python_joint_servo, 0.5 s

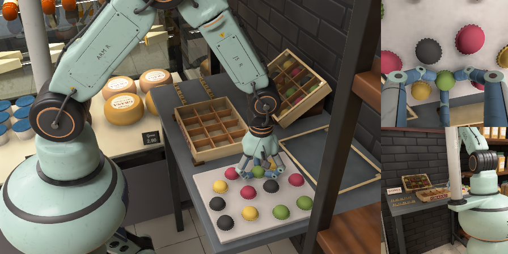R joints 12 31 113 3 29 -150, 430 -99 0, 1 0 -100, -70 71 -1, 36, tips 0 -25 132, 23 13 132, -22 13 132. Torso joints 282. Base. Camera 106 -757 732, 17 77 -61, 96 -27 -7
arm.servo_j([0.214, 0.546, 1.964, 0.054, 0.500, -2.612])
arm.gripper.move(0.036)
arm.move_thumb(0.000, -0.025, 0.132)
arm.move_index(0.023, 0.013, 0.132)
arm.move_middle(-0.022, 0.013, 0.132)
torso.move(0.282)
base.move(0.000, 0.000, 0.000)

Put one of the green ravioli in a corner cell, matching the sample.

arm.servo_j([0.203, 0.472, 1.971, 0.045, 0.566, -2.591])
arm.gripper.move(0.020)
arm.move_thumb(0.000, -0.022, 0.131)
arm.move_index(0.016, 0.010, 0.129)
arm.move_middle(-0.016, 0.009, 0.130)
